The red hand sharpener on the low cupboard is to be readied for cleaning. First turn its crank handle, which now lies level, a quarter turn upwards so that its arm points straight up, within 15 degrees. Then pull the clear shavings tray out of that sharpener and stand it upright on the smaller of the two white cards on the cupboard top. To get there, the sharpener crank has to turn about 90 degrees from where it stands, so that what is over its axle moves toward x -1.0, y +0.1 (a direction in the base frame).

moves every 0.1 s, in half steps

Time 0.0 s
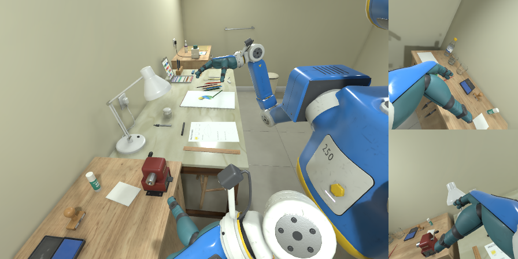C536 R511563431446542427419495558096t515488623i521606624m504606625e591620441 L475580287431539561554471579096t515512623i521394624m504394625e540610220

R502496498 L502498498
B495500500
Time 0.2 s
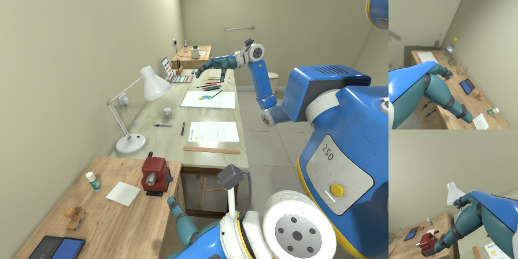C536 R511563431446542427419495558096t515488623i521606624m504606625e591620441 L475580287431539561554471579096t515512623i521394624m504394625e540610220

B483500500
B466500500
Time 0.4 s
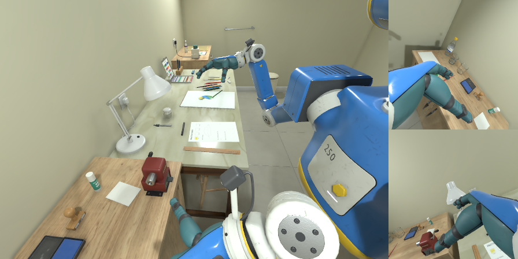C536 R513564431446543427419496558096t515488623i521606624m504606625e593620442 L477581287432540561554470579096t515512623i521394624m504394625e542610220

B453500500
B446500500
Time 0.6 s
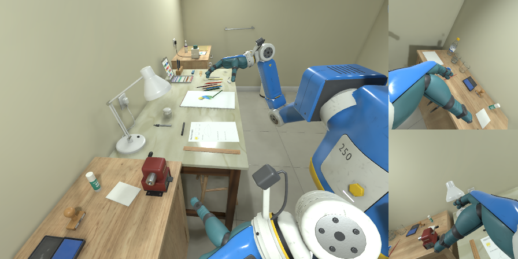C536 R525563431446542427419496558096t515488623i521606624m504606625e603620441 L490580287432539561554470579096t515512623i521394624m504394625e552610220

B446500500
B453500500
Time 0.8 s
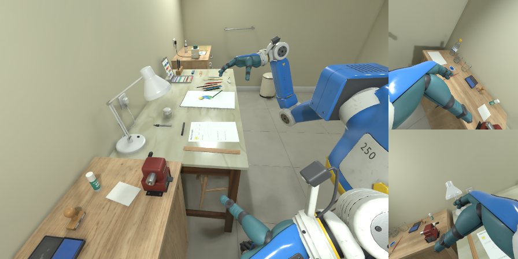C536 R538563431446542427419495558096t515488623i521606624m504606625e614620441 L502579287431539561554471579096t515512623i521394624m504394625e563610220

B465501500
B482500499
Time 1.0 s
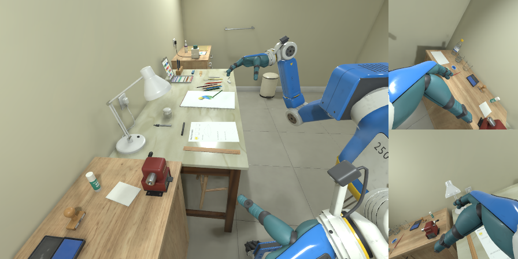C536 R544563431446542427419495558096t515488623i521606624m504606625e622620441 L509579286431539561554471579096t515512623i521394624m504394625e571610219

B495497494
B501490481
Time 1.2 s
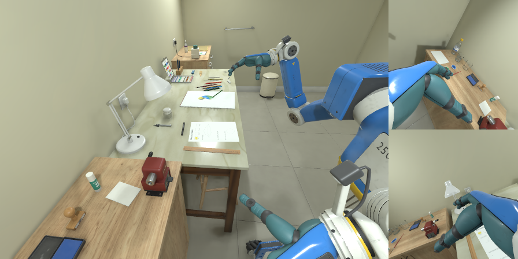C536 R545563432445542428419495559096t515488623i521606624m504606625e625620441 L508580288432539562555470578096t515512623i521394624m504394625e572610220

B502482464
B501474449
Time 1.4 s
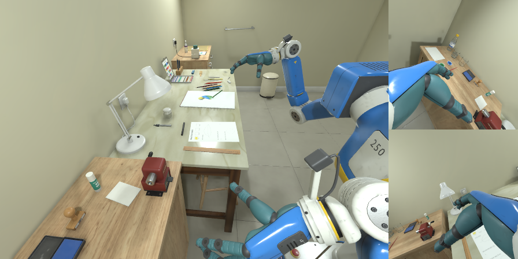C536 R550563440441543432423495564096t515488623i521606624m504606625e630620445 L504581299436539566559470575096t515512623i521394624m504394625e567610227

B500468438
B500464430
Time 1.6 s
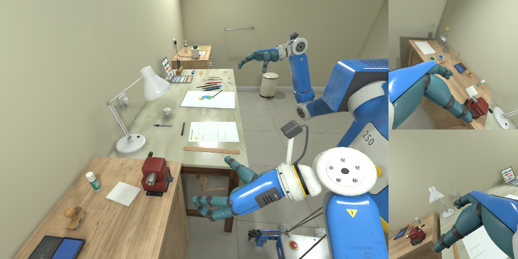C536 R563563456435543437429495571096t515488623i521606624m504606625e641620452 L504580320443539572566470569096t515512623i521394624m504394625e559610240

L505494507 B500463429
B500466433
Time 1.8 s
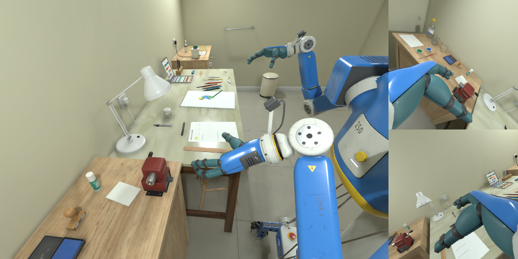C536 R577564473429542444437496578096t515488623i521606624m504606625e654620459 L505580344450540577573471562096t515512623i521394624m504394625e551610258

B499471442
B500478454
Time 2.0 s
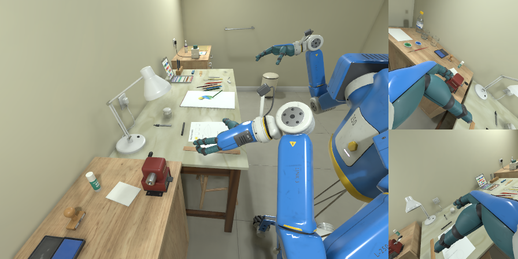C536 R590564485424542450443496582096t515488623i521606624m504606625e666620464 L507580361457540581578471556096t515512623i521394624m504394625e546610272

R502492486 B500486470
hold
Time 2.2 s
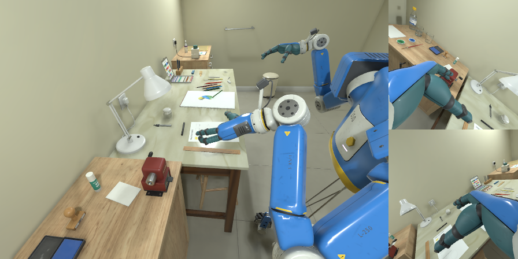C536 R597564489422542453446496584096t515488623i521606624m504606625e673620467 L509580368459540582580471553096t515512623i521394624m504394625e544610280

hold
hold
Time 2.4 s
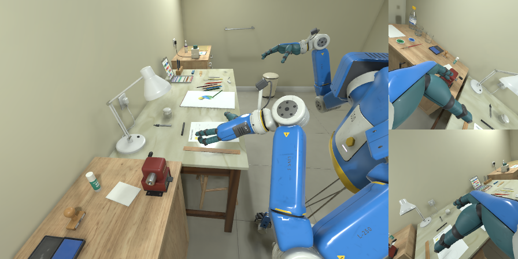C536 R596563487423542453446496584096t515488623i521606624m504606625e674620466 L508580367459539582579470553096t515512623i521394624m504394625e544610280

hold
hold
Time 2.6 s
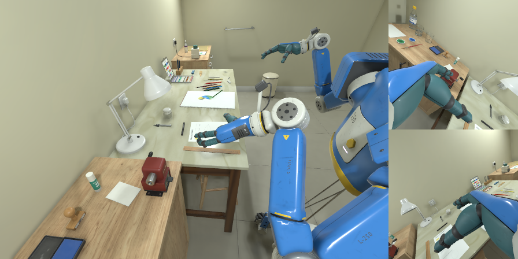C536 R595563486423543453446495584096t515488623i521606624m504606625e674620466 L508580366459539583579470553096t515512623i521394624m504394625e544610280

hold
hold
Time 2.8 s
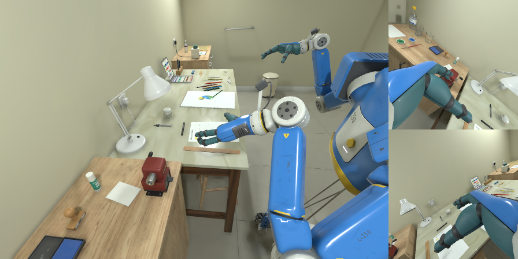C536 R596563487423542453446496584096t515488623i521606624m504606625e674620466 L508580367459539582579471553096t515512623i521394624m504394625e543610280

hold
hold
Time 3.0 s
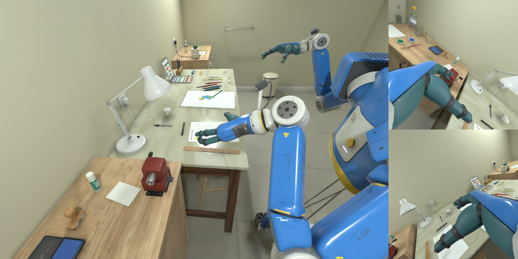C536 R596564487423542453446496584096t515488623i521606624m504606625e674620466 L508580367459539582579471553096t515512623i521394624m504394625e543610280

hold
Lm500502500
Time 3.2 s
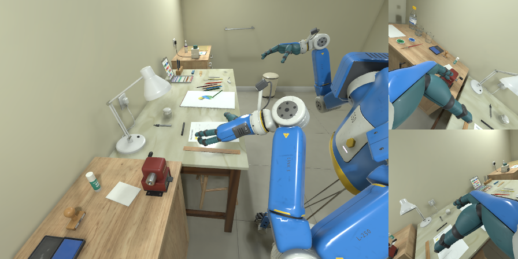C536 R595563487423542453446496584096t515488623i521606624m504606625e674620466 L508580367459539582579471553096t515512623i521394624m504394625e543610280

Li498500500m500519499
Li496500500m500544485
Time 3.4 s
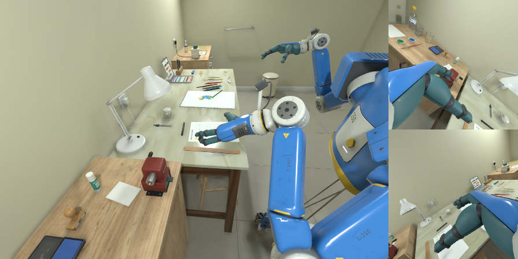C536 R595563487423542453446496584096t515488623i521606624m504606625e674620466 L508580367459539582579471553096t515512623i520394624m504406625e543610280

Li495500500m501555462
Lm502541456
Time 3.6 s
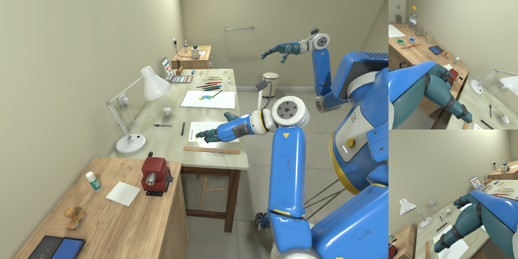C536 R595563487423542453446496584096t515488623i521606624m504606625e674620466 L508580367459539582579471553076t515512623i517395624m505447599e543610280

Li498500500m502518469
Lm501504487
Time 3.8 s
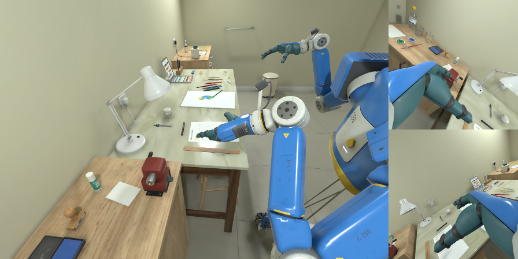C536 R595563487423542453446496584096t515488623i521606624m504606625e674620466 L508580367459539582579471553071t515512623i516395624m506456580e543610280

Lm500501494
Lt500499500i499501500m500500495
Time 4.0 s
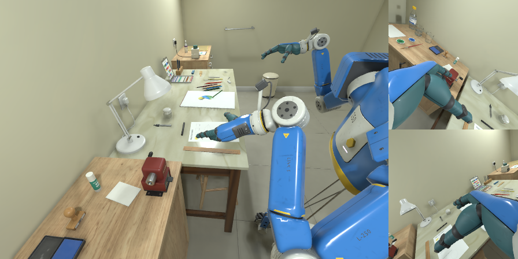C536 R595563487423542453446496584096t515488623i521606624m504606625e674620466 L508580367459539582579471553071t515512623i516395624m506457577e543610280

L490502501494502503500t500489501i499511501
L473508508483504507500t500486501
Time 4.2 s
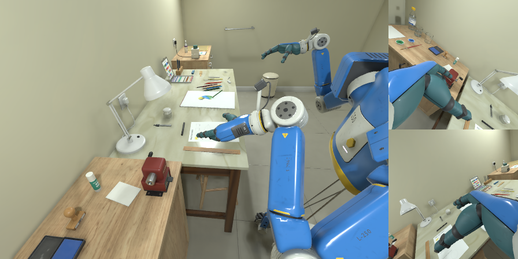C536 R596563487423542453446496584096t515488623i521606624m504606625e674620466 L507581367460541582580473553061t515506624i515402625m506456574e543610280

L456514517474508512500t500485501i500514501
L447518522466510515500t500487500i501513500
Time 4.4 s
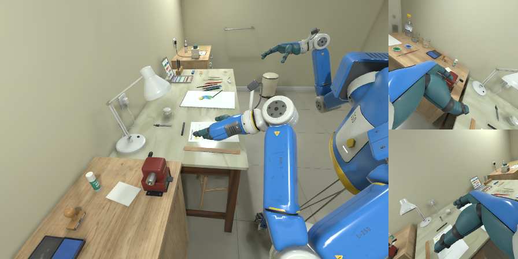C536 R596563487423542453446496584096t515488623i521606624m504606625e674620466 L502583369460547578583482553049t515497624i515409625m506456574e542607280

L443520523464510516500t500487500i501513500
L441520523462510518500t500493500i500505500e478464503
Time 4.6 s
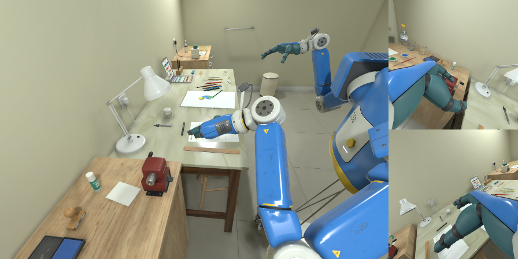C536 R595563487423542453446496584096t515488623i521606624m504606625e674620466 L496585372460555573585493552037t515489624i516418625m506456574e540604280

L441520523462510518500t501476497i501521498m500500498e478464503
L441522523462510516500t500494500i500507500m500500499e477464511
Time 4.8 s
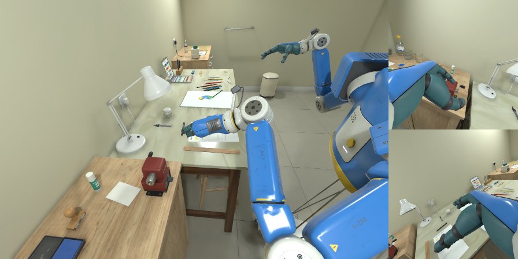C536 R595563487423542453446496584096t515488623i521606624m504606625e674620466 L490588374459562567587505549021t516478624i516428625m506456573e537601281

L441522525464510516500t501478496i502523496m500500498e479468519
L441522525464510516500t499509501i499491501m500500501
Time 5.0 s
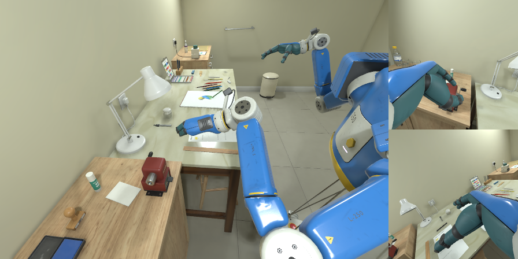C536 R595563487423542453446496584096t515488623i521606624m504606625e674620466 L484591377457568560588516545010t516472623i517436624m506456572e535597283

L443522525464510518500m500500502
L443522525464510518500m500500502
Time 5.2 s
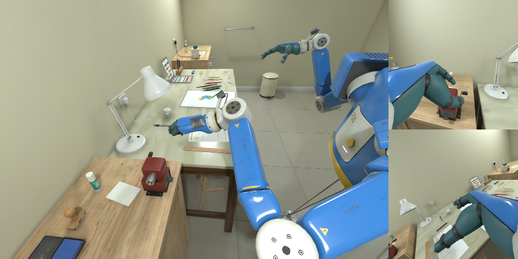C536 R595563487423542453446496584096t515488623i521606624m504606625e674620466 L478593379455572552588527539027t515482624i515423626m506457574e533595285

L445524523464510516500t500506500
L445526523462510516500
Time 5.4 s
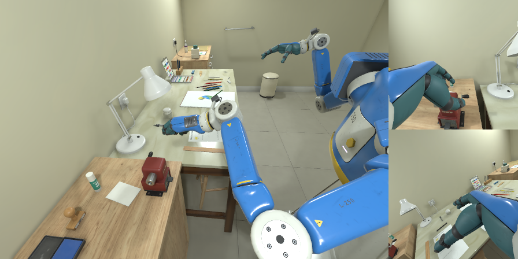C536 R595563487423542453446496584096t515488623i521606624m504606625e674620466 L472596381453576544588536532031t515485624i515421626m506456574e532593288

L448532520462510516500
L452536517464512516500e489484524
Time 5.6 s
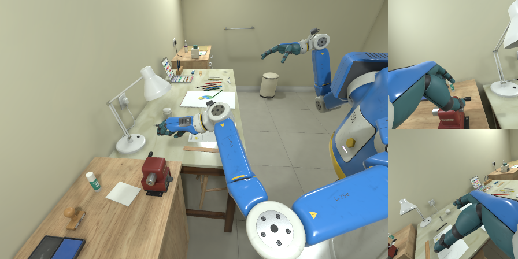C536 R595563487423542453446496584096t515488623i521606624m504606625e674620466 L467600383450579536587544523031t515485624i515421626m506456574e531592291

L456540515464512516500e490486526
L457542513464510518500e492490526
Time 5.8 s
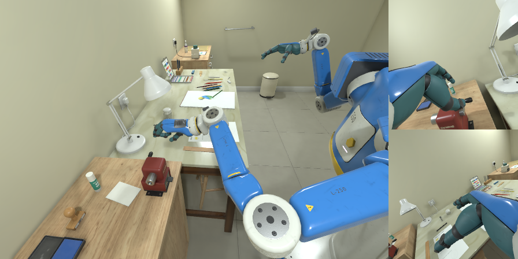C536 R595564487423542453446496584096t515488623i521606624m504606625e674620466 L462604385447580527585551514031t515485624i515421626m506456574e530590293

L459548510464510518500
L461550510462510518500
